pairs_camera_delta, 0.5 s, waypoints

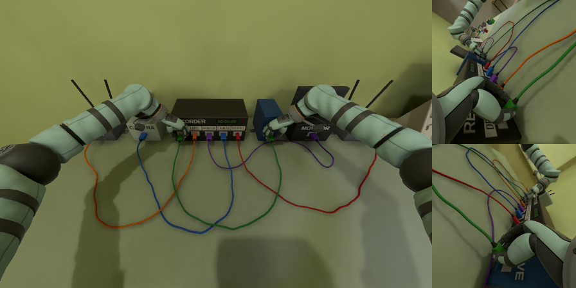R 227 -24 590, 1 61 79, -100 -1 2, 14, tips 13 26 104, 17 52 105, 3 53 105. L -147 -27 590, -1 61 79, -100 1 -2, 14, tips 13 -24 104, 18 -50 106, 4 -51 105. Base. Head 0 32. Camera 447, 0 -72 -70

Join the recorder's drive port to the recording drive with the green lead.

R: position x=+0 y=-4 z=+4 rotation rx=+0.0 ry=+0.1 rz=+0.0 grip=-14 thumb thumb_x=+1 thumb_y=+19 thumb_z=-7 index index_x=+0 index_y=-12 index_z=-5 middle middle_x=+0 middle_y=-7 middle_z=-3 | L: position x=-1 y=-3 z=+3 rotation rx=+0.0 ry=+0.0 rz=+0.0 grip=-14 thumb thumb_x=+2 thumb_y=-20 thumb_z=-7 index index_x=-1 index_y=+15 index_z=-6 middle middle_x=-1 middle_y=+6 middle_z=-3 | base forward=+0 left=+0 turn_left=+0.0
